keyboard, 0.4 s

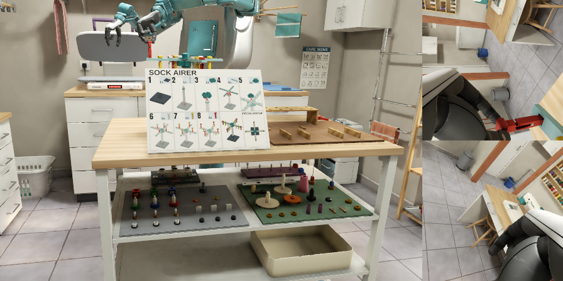R -547 -27 1863, -3 100 -4, -59 -5 -81, 27, tips 15 18 124, 15 76 125, 6 44 75. L -261 -36 1401, 26 77 -58, 92 -1 39, 6, tips 16 -32 124, 15 -60 126, 7 -45 63. Base. Camera 1208, 1 27 96, 100 -2 0

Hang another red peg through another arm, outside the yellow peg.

R> x1 L> f36 q1 x6
